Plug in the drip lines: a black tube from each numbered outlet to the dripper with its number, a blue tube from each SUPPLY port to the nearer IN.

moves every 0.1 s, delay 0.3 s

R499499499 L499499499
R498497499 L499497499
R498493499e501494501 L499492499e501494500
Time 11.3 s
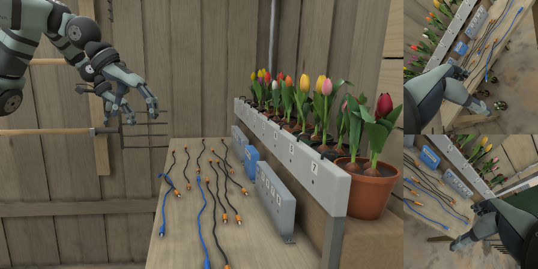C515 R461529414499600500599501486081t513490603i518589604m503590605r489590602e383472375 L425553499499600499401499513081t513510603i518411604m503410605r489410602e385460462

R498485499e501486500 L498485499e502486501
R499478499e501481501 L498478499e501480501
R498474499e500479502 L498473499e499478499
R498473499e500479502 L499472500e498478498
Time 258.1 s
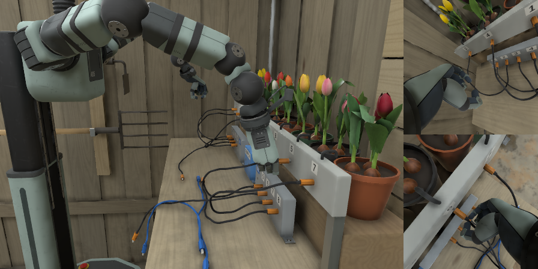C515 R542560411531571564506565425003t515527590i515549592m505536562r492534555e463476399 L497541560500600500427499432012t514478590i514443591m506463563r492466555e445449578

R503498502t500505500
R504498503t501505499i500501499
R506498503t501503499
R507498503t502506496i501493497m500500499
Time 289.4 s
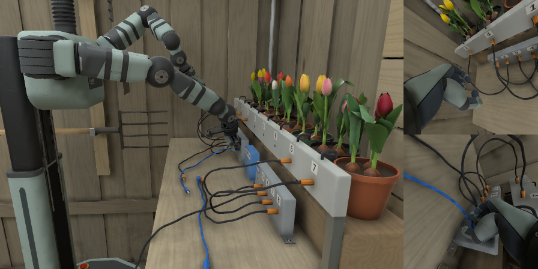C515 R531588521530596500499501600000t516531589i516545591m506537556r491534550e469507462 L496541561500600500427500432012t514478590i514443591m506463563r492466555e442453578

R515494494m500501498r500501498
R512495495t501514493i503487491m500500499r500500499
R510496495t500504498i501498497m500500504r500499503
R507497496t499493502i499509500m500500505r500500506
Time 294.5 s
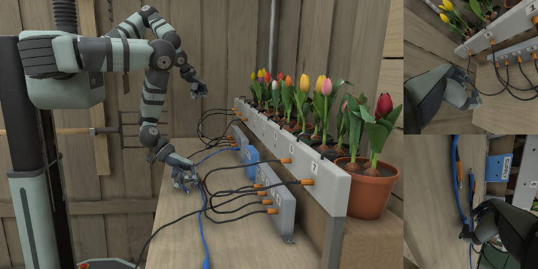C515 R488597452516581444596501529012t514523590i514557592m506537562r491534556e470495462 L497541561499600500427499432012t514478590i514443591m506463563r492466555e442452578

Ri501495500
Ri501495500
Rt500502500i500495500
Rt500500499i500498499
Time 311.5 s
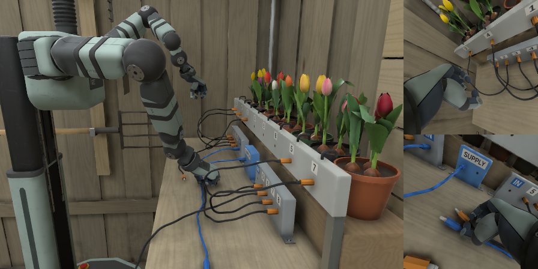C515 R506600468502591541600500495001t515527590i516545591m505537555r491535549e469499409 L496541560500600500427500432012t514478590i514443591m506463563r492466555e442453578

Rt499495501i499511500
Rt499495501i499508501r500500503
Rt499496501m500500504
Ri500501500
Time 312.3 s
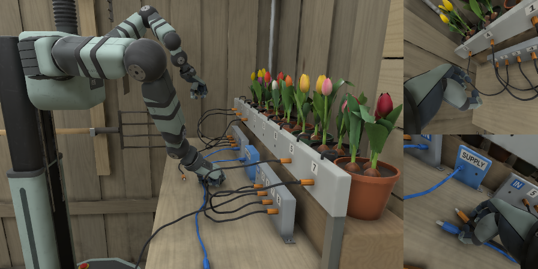C515 R507600468502591541600500495013t515521590i514557592m505536562r492534555e469498409 L497541560500600500427499432012t514478590i514443591m506463563r492466555e442453578

R497502504500509500500t499500500
R497502504499509500500
R498502504499507499500t500501500i500498500
R498502502t501505500i500495500
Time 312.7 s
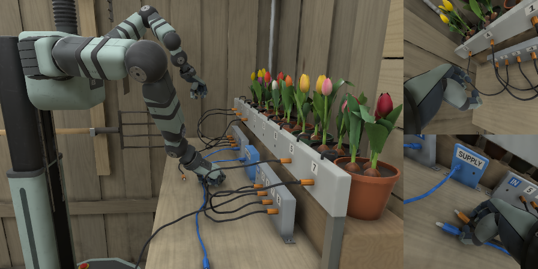C515 R507600468506591541599500485013t513521591i514557592m505536562r492534555e470499410 L496541560500600500427500432012t514478590i514443591m506463563r492466555e442453578

R498503500500501500500
Ri501495500
Rt501503500i501495500
Rt500503500i500495500
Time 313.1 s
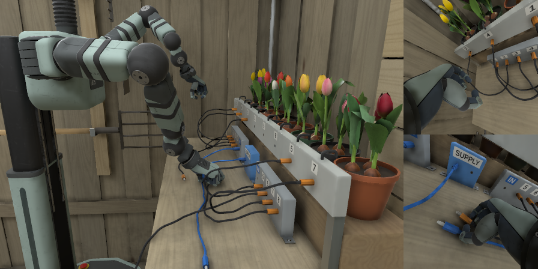C515 R507600469509591540598500478010t514523590i515554592m505536562r492534555e470500412 L496541560500600500427499432012t514478590i514443591m506463563r492466555e442453578

Rt500498500i501495500
Rt500499500i500499500
Rt500505498i501496497m500500499r500500499
Rt500510497i501493495m500500497r500500497
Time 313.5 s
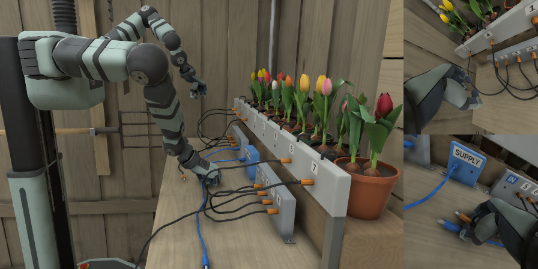C515 R507600469509591540598501478005t515525590i515548592m505536562r492534555e470501412 L496541560500600500427500432012t514478590i514443591m506463563r492466555e442453578

Rt501512495i502490494
Rt501511496m500500497r500500498
Rt501511496i502490495m500500497r500500498
Rr500500498
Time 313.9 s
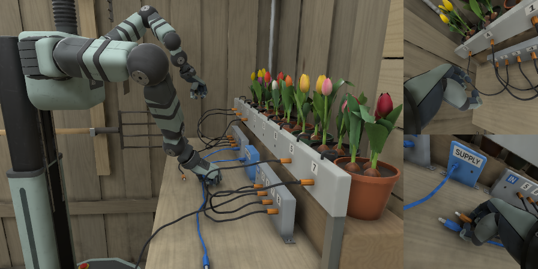C515 R507600469508591540598501478003t515526590i516546591m505536560r492534553e470501412 L496541560500600500427499432012t514478590i514443591m506463563r492466555e442453578

Rt501512495m500500497r500500498
Ri502489494r500500498
hold
Rm500500498r500501498
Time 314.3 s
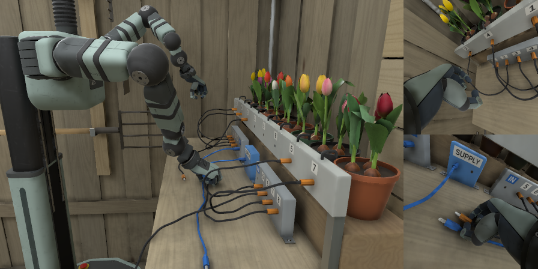C515 R507600470509591540598500478002t515526590i516546591m505536557r492534551e470501412 L496541560500600500427500432012t514478590i514443591m506463563r492466555e442453578

R499501499t501515493i502487491m500501498
R499496500t503523487i504480484r500501499
R498490499500502501500t503526483i505477480r500501499
R496482497501506504500t504526482i506477479
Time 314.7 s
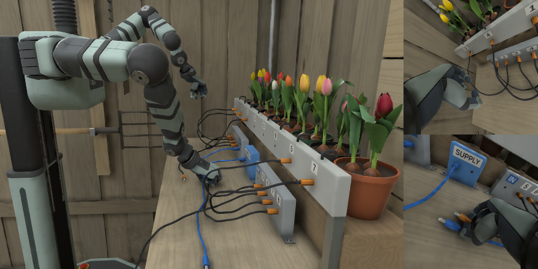C515 R507600470509591540598500478002t515526590i516546592m505537554r492534549e470501412 L496541560500600500427499432012t514478590i514443591m506463563r492466555e442453578

R494476495501509506500t504526482r500501499e498488490
R492470493502512508500m500500499
R491466491502514509500
R491464490503515510500
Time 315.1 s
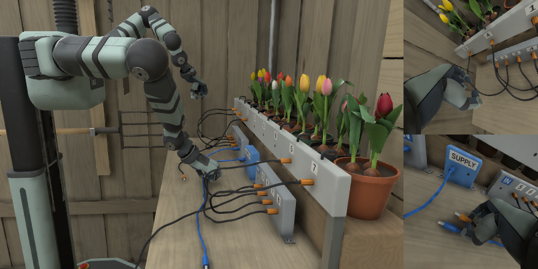C515 R506595469507591540596504472001t514528590i516546591m505537553r491536548e470498410 L497541560499600500427499432012t514478590i514443591m506463563r492466555e442453578

R491464490503516510500
R491464489504516509500
R491465489505516509500
R493467488506516509500
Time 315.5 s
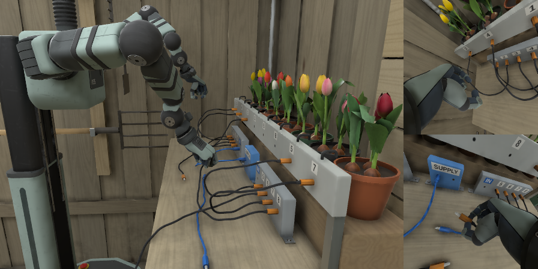C515 R503581465504590543587518453001t514528590i516546591m505537553r491536547e468490407 L497541560500600500427499432012t514478590i514443591m506463563r492466555e442452578

R497470487506516508500
R502475486507515508500
R505479485507515507500e489495484
R510484484508515506500
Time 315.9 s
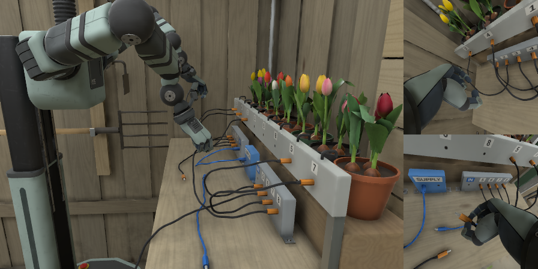C515 R500566460503587549570533436001t514528590i516546591m505537553r491536547e464479404 L497541560500600500427499432012t514478590i514443591m506463563r492466555e442452578

R513488483508515506500
R517493482509516506500
R522496482509516505500
R527500479509515504500
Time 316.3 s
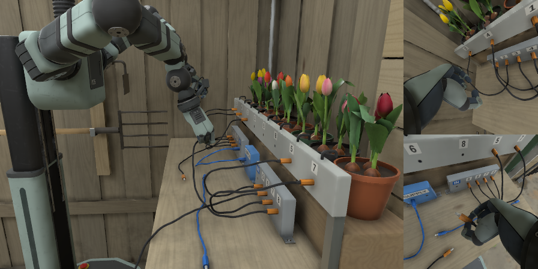C515 R504558454507582557550547427001t514528590i516546591m505537553r491536547e459476397 L497541560499600500427499432012t514478590i514443591m506463563r492466555e442453578

R531502478509515503500
R532504480510516502500
R530505485510516502500
R527506491510515501500
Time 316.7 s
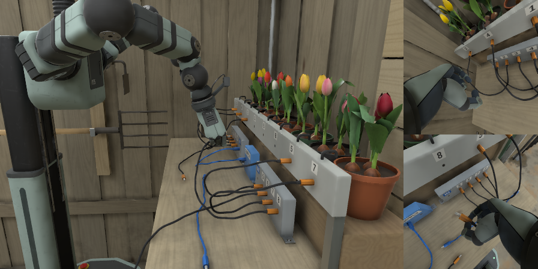C515 R514557446516574565528560425001t514528590i516546591m505537553r491536547e457477393 L497541560500600500427499432012t514478590i514443591m506463563r492466555e442452578

R524506497509514500500
R519505500507511500500
R514504501505508500500
R507502501503504499500
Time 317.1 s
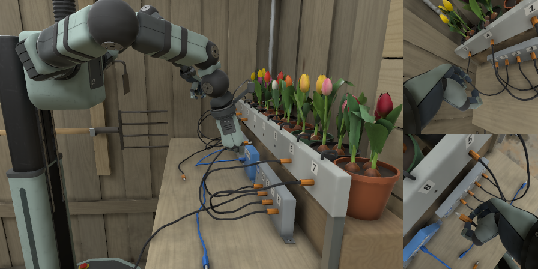C515 R528559440529565570510571430001t514528590i516546591m505537553r491536547e458482393 L497541560500600500427500432012t514478590i514443591m506463563r492466555e442452578

R502500501501502499500
hold
hold
R499500500
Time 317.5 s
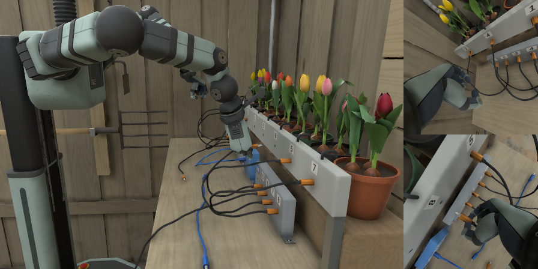C515 R534561441537560571503575434001t514528590i516546591m505537553r491536547e460485395 L497541560499600500427499432012t514478590i514443591m506463563r492466555e442452578

hold
R500499500500500501500
R508499500500500504500
R515499500499500506500
R516500501499500506500
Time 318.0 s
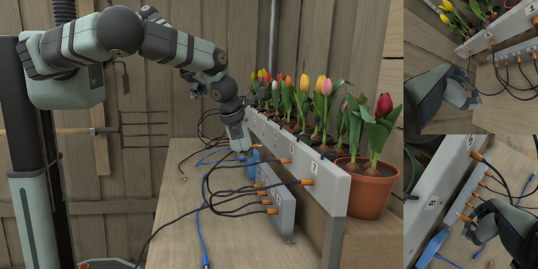C515 R534561441537560571503575434001t514528590i516546591m505537553r491536547e461485395 L497541560500600500427499432012t514478590i514443591m506463563r492466555e442452578

R514499501500500504500
R510498501
R507498500
R506498500
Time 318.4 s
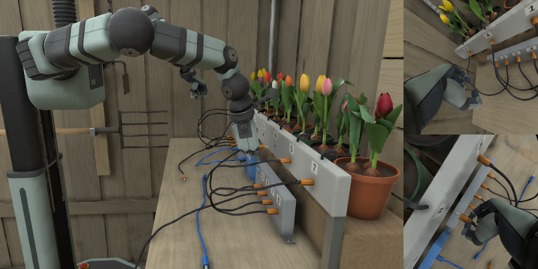C515 R539561441533563570498575434001t514528590i516546591m505537553r491536547e465485402 L497541560500600500427500432012t514478590i514443591m506463563r492466555e442452578

R506499501
R506499501
R508498502
hold
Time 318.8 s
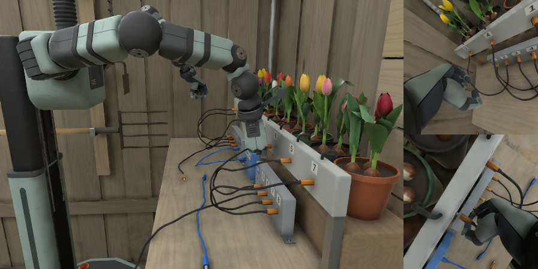C515 R543561441531563571497575434001t514528590i516546591m505537553r491536547e468485408 L496541560500600500427500432012t514478590i514443591m506463563r492466555e442452578

R504497502
hold
hold
R502498502
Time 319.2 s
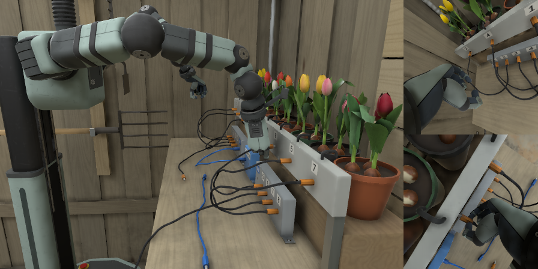C515 R545561441531564570496575434000t512529589i516546591m505537553r491536547e469486410 L496541560500600500427500432012t514478590i514443591m506463563r492466555e442452578

R500499502t506520488i505480486
R499499502500499500500t502507497i502492496
R499498502t499500500i500499500
Rt499500500i499500500
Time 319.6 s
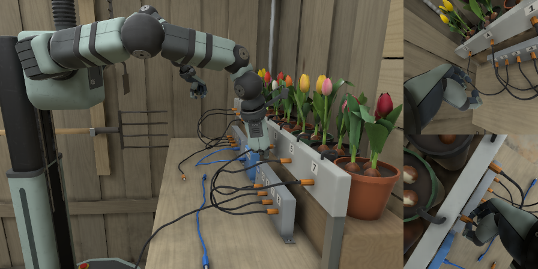C515 R545561441532564570496575434000t512529589i516546591m505537553r491536547e469486410 L496541560500600500427500432012t514478590i514443591m506463563r492466555e442453578

R499498502t500499499i499500499
R495498502t500499499i500500499
R490498501t500497500i500502499
R488498499t501494501i499507499m500499503r500499502
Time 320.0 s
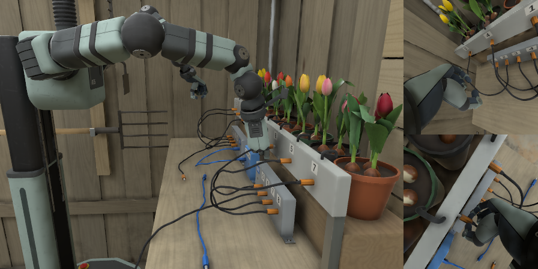C515 R545561441531564570496575434003t511527590i515548593m505537553r491536547e469486410 L497541560499600500427499432012t514478590i514443591m506463563r492466555e442452578

R489497499t502495501i499508499m500499506r500498505
R493498500t502499501i499505500m500499507r500498505
Rt502502500i500501500m500500505r500499505
Rm500500504r500500504
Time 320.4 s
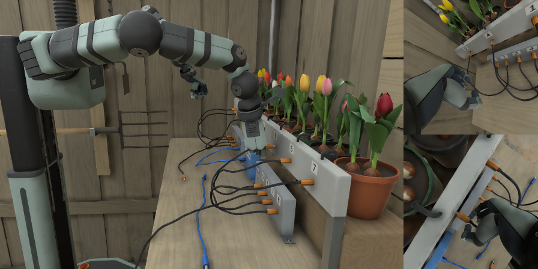C515 R542561441531564571496575434008t511524590i515551591m505537553r492536547e467485407 L497541560499600500427499432012t514478590i514443591m506463563r492466555e442452579

hold
R498499500t501501500i500499500
R497500500t500504500i500496500
R498501501t500504500i500496500
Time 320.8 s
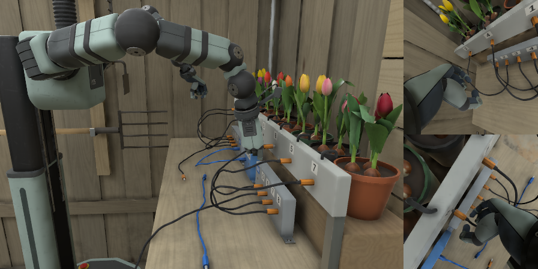C515 R540560441531564571496575434010t514523590i515556591m505536561r492534554e467484405 L497541560500600500427499432012t514478590i514443591m506463563r492466555e442452579

R498501501i500495500
R498500501t500502500i500495500
Ri500495500
R499499500t500502500i500495500
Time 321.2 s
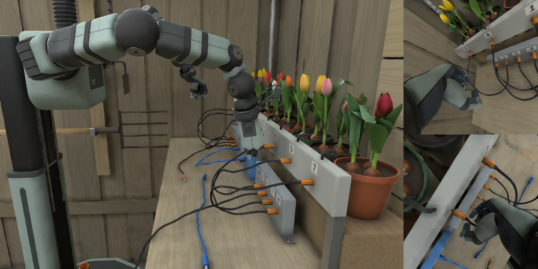C515 R540561441531564571496575434006t514526590i515553591m505536562r492534555e466485405 L496541560500600500427500432012t514478590i514443591m506463563r492466555e442452578

R500499500t500503500i500495500
R501499500t500503500i501495500
R502498500t500504500i500501500
R503497501t501504500
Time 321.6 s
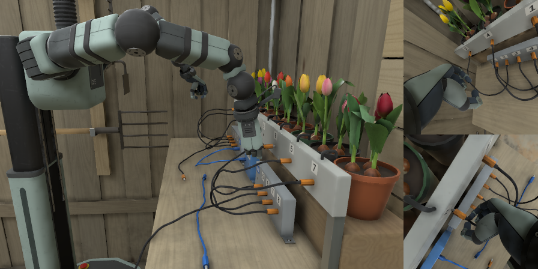C515 R540561441531564571496575434001t514528590i515547592m505536562r492534555e466485405 L497541560500600500427499432012t514478590i514443591m506463563r492466555e442452578

R505497501t502506496i502492495m500501499r500500499
R507498501t502512492i503484490m500500498r500500497
R508497501t503517488i503480485m500500497
R510495502i503481486r500500498
